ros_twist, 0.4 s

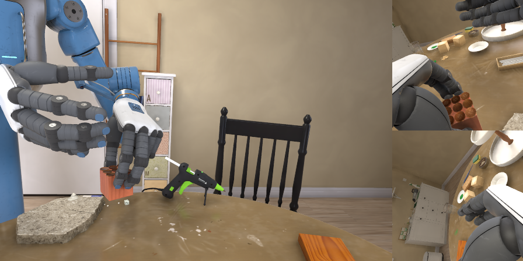R 641 25 313, 63 78 2, 72 -57 -39, 136, tips 21 -15 175, 30 148 177, 6 149 178, -18 150 173, -40 147 146. L 573 107 115, 10 -33 -94, -97 19 -17, 51, tips 22 -29 176, 34 -101 178, 9 -101 178, -14 -60 79, -31 -60 72. Camera 1051 -236 361, -59 77 -22, 78 62 6

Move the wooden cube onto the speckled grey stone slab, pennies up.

right_twist: {linear: {x: 0.000, y: 0.000, z: 0.000}, angular: {x: 0.00, y: 0.00, z: 0.00}}
right_gripper: {position: 0.136}
right_thumb: {thumb_x: 0.000, thumb_y: 0.000, thumb_z: 0.000}
right_index: {index_x: 0.000, index_y: 0.000, index_z: 0.000}
right_middle: {middle_x: 0.000, middle_y: 0.000, middle_z: 0.000}
right_ring: {ring_x: 0.000, ring_y: 0.000, ring_z: 0.000}
right_little: {little_x: 0.000, little_y: 0.000, little_z: 0.000}
left_twist: {linear: {x: -0.142, y: -0.143, z: -0.021}, angular: {x: 0.00, y: -0.01, z: -0.36}}
left_gripper: {position: 0.037}
left_thumb: {thumb_x: 0.000, thumb_y: 0.000, thumb_z: 0.000}
left_index: {index_x: 0.000, index_y: 0.000, index_z: 0.000}
left_middle: {middle_x: 0.000, middle_y: 0.000, middle_z: 0.000}
left_ring: {ring_x: 0.000, ring_y: 0.000, ring_z: 0.000}
left_little: {little_x: 0.000, little_y: 0.000, little_z: 0.000}
